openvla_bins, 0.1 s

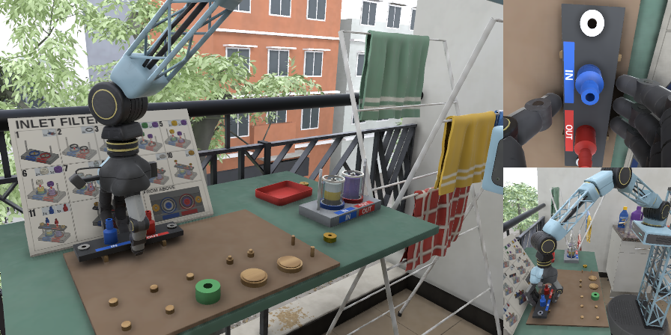R -255 143 779, -1 96 27, -57 -23 79, 64, tips 0 -44 176, 30 43 178, 0 43 178, -30 43 178. Base. Camera 386, 2 -96 -27

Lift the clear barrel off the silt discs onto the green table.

128 128 128 128 128 128 121 128 129 128 128 128 128 128 128 128 128 128 128 128 128 128
